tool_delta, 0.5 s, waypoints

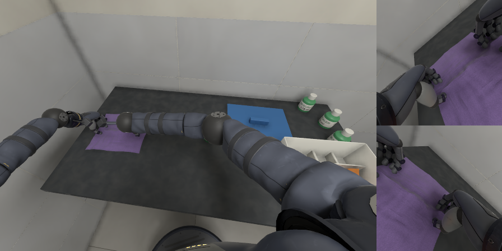R -241 591 460, -5 100 3, -5 -3 100, 29, tips 15 28 123, 21 68 125, 4 76 125, -13 66 122, -28 68 109. L -424 591 474, 6 100 2, -20 3 -98, 30, tips 16 -27 123, 21 -70 125, 4 -74 125, -12 -66 122, -28 -68 109. Base. Head -15 50. Camera 606, 0 77 64, 100 0 0

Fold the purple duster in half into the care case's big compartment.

R499497505501500500487t500507499i500495499m500492499r500498500l500500500 L499504507497500500479t500493499i500505500m500508499r500502500l500502500 B500500501 E499500
